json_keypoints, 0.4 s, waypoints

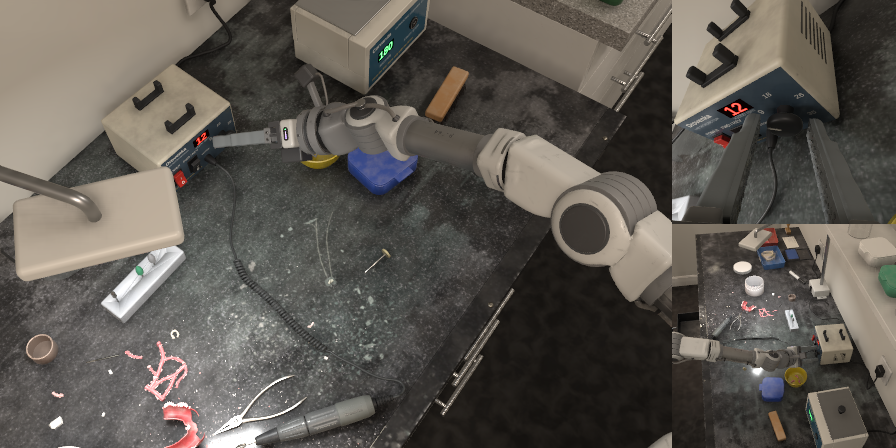R 673 578 48, 35 84 -42, 49 -55 -68, 40. Camera -7 497 921, 50 -6 -86, -14 -99 -2
{"arm": {"points": [631.4, 477.2, 99.2, 658.7, 593.8, 68.6, 687.6, 561.3, 28.0]}}

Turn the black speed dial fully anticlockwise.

{"arm": {"points": [632.3, 477.7, 100.0, 662.9, 590.8, 65.0, 685.5, 565.2, 33.3]}}
